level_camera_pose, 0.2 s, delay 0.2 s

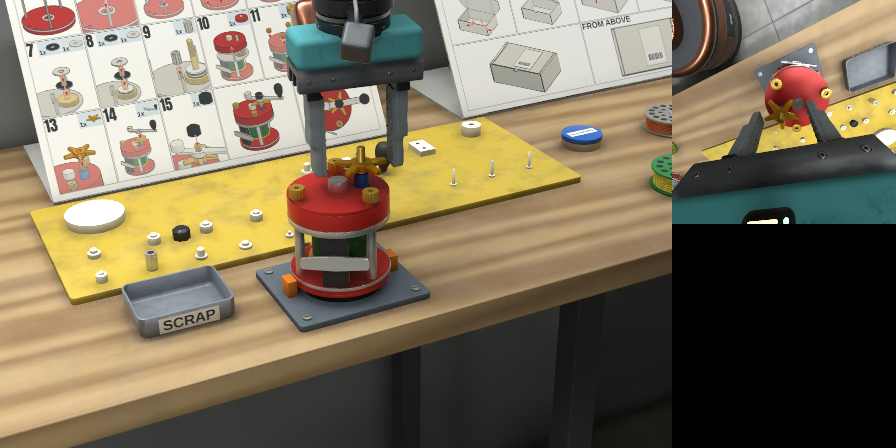R 7 384 890, 0 100 0, -97 0 -25, 60. Base. Camera 515, -1 45 89, 100 3 0
R502596472500600500403500475060 B500500500

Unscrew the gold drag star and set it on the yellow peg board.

R502596473500600500434500575060
